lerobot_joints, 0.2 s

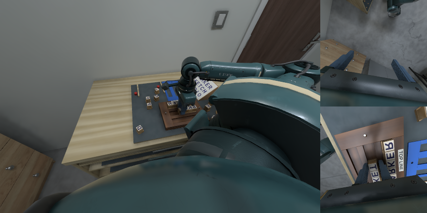R joints 103 105 -105 138 -94 90 -23, 254 -383 54, 0 1 -100, 83 -56 -1, 31. L joints 100 89 -85 114 -84 102 -82, 349 430 147, 1 -1 -100, -95 30 -1, 110. Torso joints 366. Base. Head -46 46. Camera 85 -58 435, 48 -50 -72, -72 -69 0
{"right_j1.pos": 102.6, "right_j2.pos": 104.7, "right_j3.pos": -105.2, "right_j4.pos": 137.6, "right_j5.pos": -93.7, "right_j6.pos": 89.8, "right_j7.pos": -23.0, "right_grip.pos": 28, "left_j1.pos": 99.7, "left_j2.pos": 89.3, "left_j3.pos": -85.5, "left_j4.pos": 113.9, "left_j5.pos": -84.0, "left_j6.pos": 102.1, "left_j7.pos": -82.1, "left_grip.pos": 100, "t1.pos": 365.5, "forward.pos": 0.0, "left.pos": 0.0, "turn_left.pos": 0.0, "pan.pos": -46.2, "tilt.pos": 45.7}

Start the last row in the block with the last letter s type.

{"right_j1.pos": 103.9, "right_j2.pos": 104.7, "right_j3.pos": -102.0, "right_j4.pos": 137.7, "right_j5.pos": -90.6, "right_j6.pos": 93.1, "right_j7.pos": -22.9, "right_grip.pos": 28, "left_j1.pos": 99.7, "left_j2.pos": 89.3, "left_j3.pos": -85.5, "left_j4.pos": 113.9, "left_j5.pos": -84.0, "left_j6.pos": 102.0, "left_j7.pos": -82.1, "left_grip.pos": 100, "t1.pos": 365.6, "forward.pos": -0.1, "left.pos": -0.1, "turn_left.pos": 0.0, "pan.pos": -46.1, "tilt.pos": 45.7}
